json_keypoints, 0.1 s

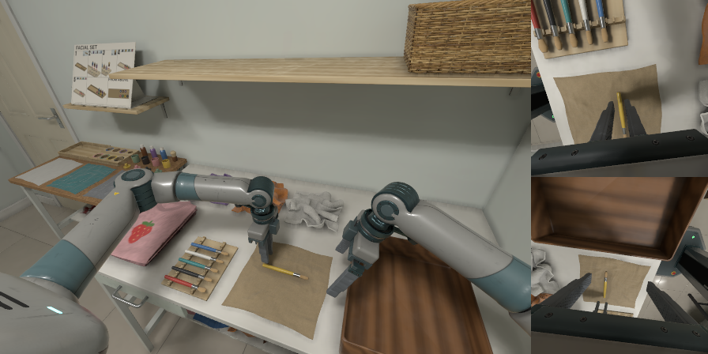R 546 -182 961, 0 35 -94, -100 2 0, 128. L 601 44 867, 0 0 -100, 100 -1 0, 24. Base. Camera 101 -190 1533, 77 33 -54, 36 -93 -7
{"right": {"points": [545.9, -223.1, 1073.8, 620.4, -182.7, 961.2, 472.5, -180.4, 961.3]}, "left": {"points": [601.0, 44.4, 987.1, 623.5, 43.7, 867.2, 579.2, 44.4, 867.1]}, "base": [0.0, 0.0, 0.000]}

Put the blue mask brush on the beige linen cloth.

{"right": {"points": [545.9, -222.8, 1074.0, 620.4, -182.7, 961.2, 472.4, -180.3, 961.4]}, "left": {"points": [599.1, 100.6, 1001.5, 622.0, 100.2, 881.5, 576.6, 100.8, 881.5]}}
